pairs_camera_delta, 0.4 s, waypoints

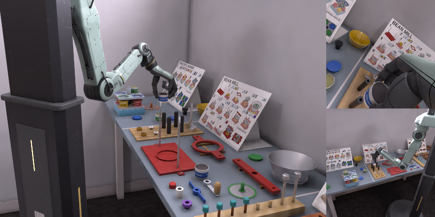R 3 -69 1625, -2 96 29, 97 -5 22, 44, tips 20 22 149, 31 85 150, 8 85 150, -13 51 67. Base. Camera 600, 2 -96 -29

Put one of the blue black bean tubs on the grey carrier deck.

position x=-71 y=-35 z=+123 rotation rx=+0.4 ry=-1.2 rz=-0.4 grip=-15 thumb thumb_x=+1 thumb_y=+14 thumb_z=-2 index index_x=-2 index_y=-6 index_z=-1 middle middle_x=+0 middle_y=-8 middle_z=-2 ring ring_x=+0 ring_y=-1 ring_z=+1
